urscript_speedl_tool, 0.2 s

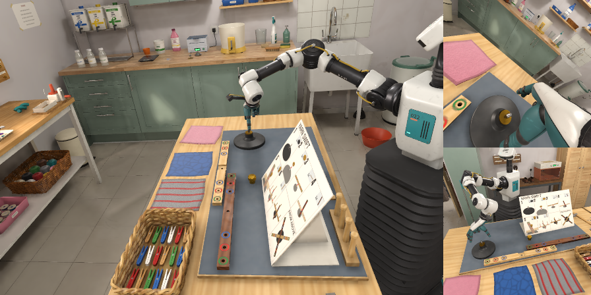R 67 647 1293, -4 100 0, 1 0 100, 96, tips 15 -12 123, 24 106 124, 6 107 125, -10 40 66, -21 39 59. Base. Camera 770, -5 51 86, 100 10 0

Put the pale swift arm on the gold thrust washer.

speedl(in_tool([0.033, -0.047, -0.028, -0.04, 0.18, -0.44]), a=5)
rq_move(38)
set_thumb([0.000, 0.091, 0.010])
set_index([0.002, -0.059, 0.002])
set_middle([0.002, -0.063, -0.001])
set_ring([0.000, 0.000, 0.000])
set_little([0.000, 0.000, 0.000])
set_base([0.000, 0.000, 0.00])
